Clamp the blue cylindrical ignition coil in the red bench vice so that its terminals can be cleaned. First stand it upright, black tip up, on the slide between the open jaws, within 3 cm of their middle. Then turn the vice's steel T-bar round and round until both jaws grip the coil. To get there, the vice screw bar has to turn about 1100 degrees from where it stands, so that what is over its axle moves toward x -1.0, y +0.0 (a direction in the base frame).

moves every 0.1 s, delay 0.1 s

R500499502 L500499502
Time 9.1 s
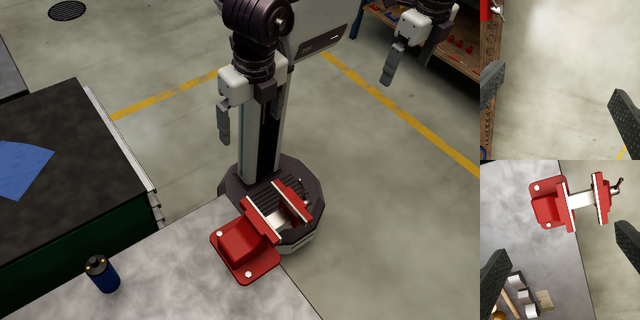C553 R506635371500600500582500557104e479567427 L588635410500600500583500556104e596563484

R492505500498502500500e492503501
R479514496495505499500e477506507
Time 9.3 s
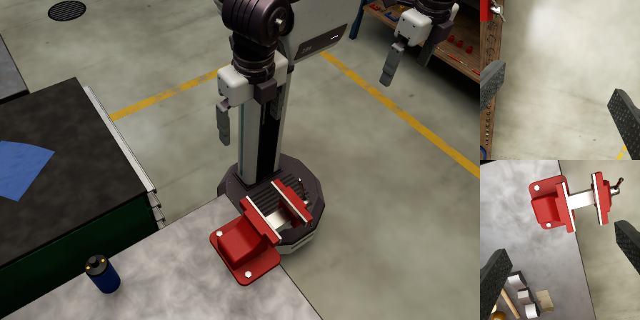C553 R505636371500600499583500556104e478568427 L588635410500600500583500556104e596563484

R465523493492507498500e464512511
R456528491491509497500e455520510
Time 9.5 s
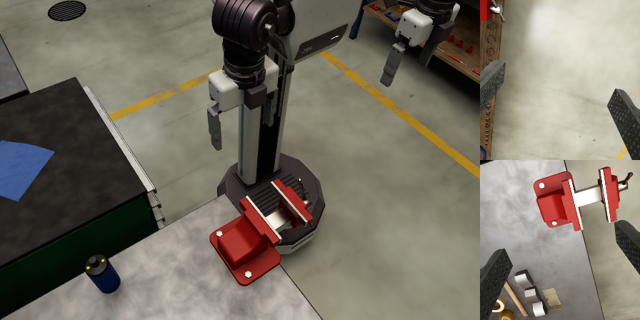C553 R501639370501600496585502553104e475569428 L588635410500600500583500556104e596563484

R453531489490510497500
R452532488489511498500e456527510
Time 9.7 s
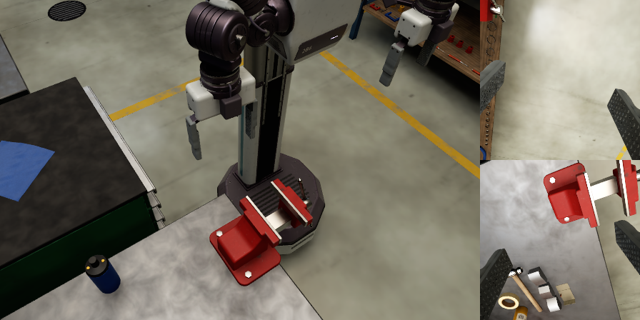C553 R489647367503599488589503545104e460575432 L587635411500600500583500556104e596563484

R453532488489511498500e461526513
R454531489489511498500 L503500502
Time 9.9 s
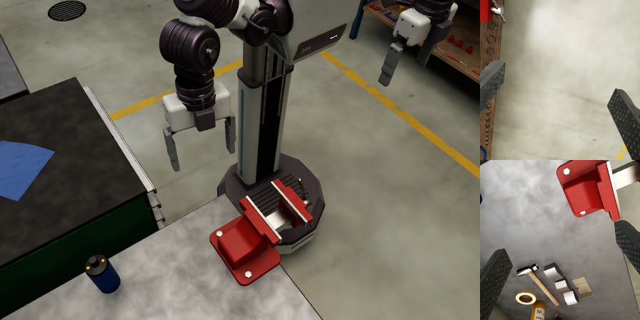C553 R481653364503598482592504540104e456578433 L587635410500600500583500556104e596563484

R453530490489510498500
R451531490490511498500
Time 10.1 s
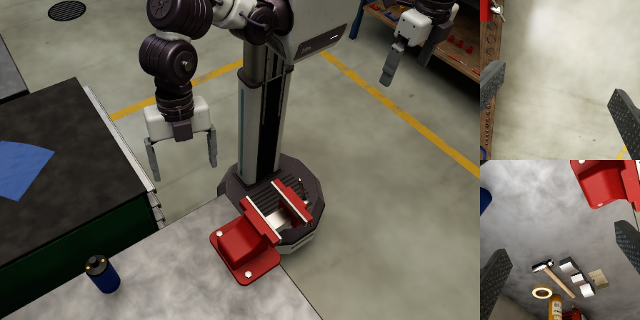C553 R469661361504596472595505531104e443588438 L588635410500600500583500556104e596563484

R450531489490511498500
R450531488490511499500
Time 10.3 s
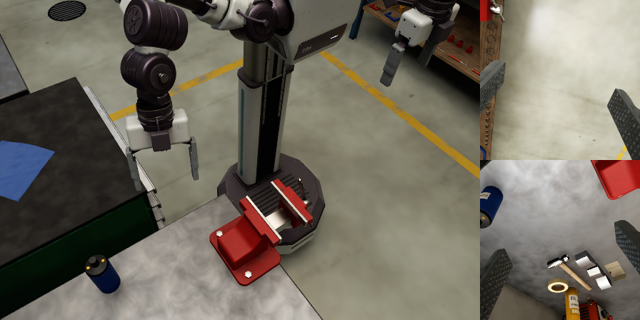C553 R462666359504595468597505525104e440592439 L588635411500600500583500556104e596563484

R450531489489511499500
R451529490489511498500e482526516
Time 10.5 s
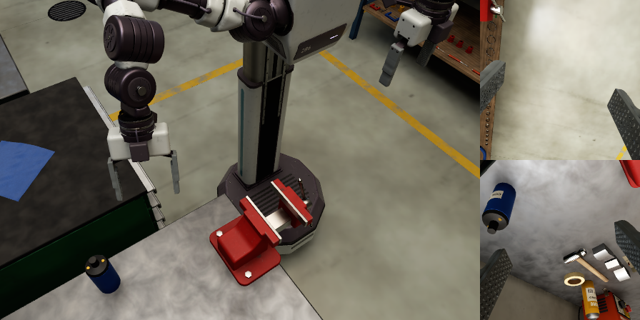C553 R449674356502591459599505515104e432602444 L588635410500600500583500556104e596563484

R450529490489511498500
R449529490489511499500
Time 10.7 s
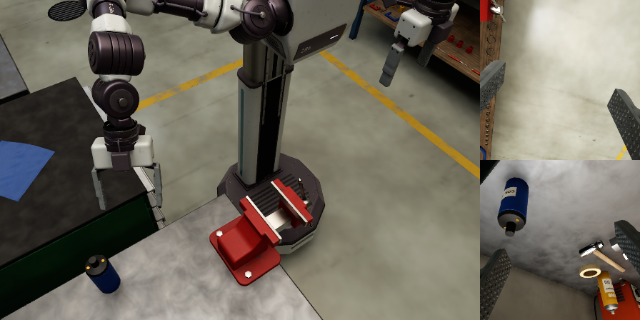C553 R442679354501589454599504509104e430605446 L588635410500600500583500556104e596563484

R453532489489511499500
R459535487490510498500
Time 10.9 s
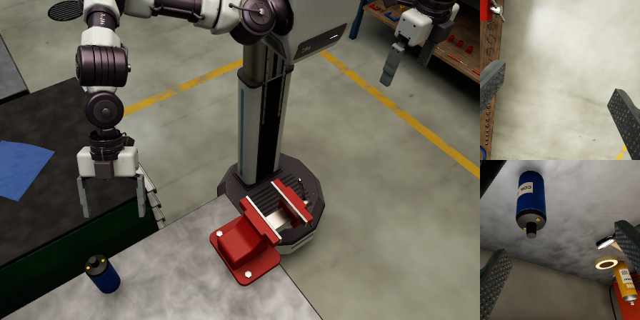C553 R432686351498585447600503501104e427610448 L588635411500600500583500556104e596563484

R471533488492508499500
R484528491494507500500
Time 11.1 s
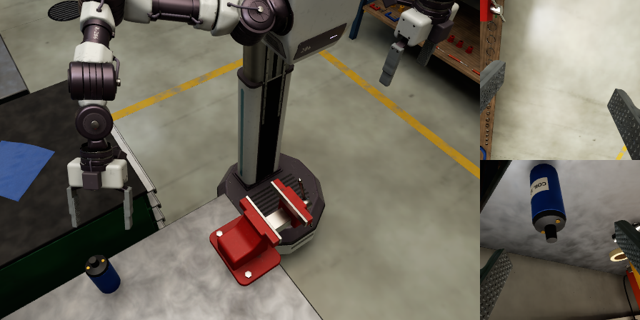C553 R423695347496581442600500494104e425618449 L588635410500600500583500556104e596563484

R495517495496504500500
hold
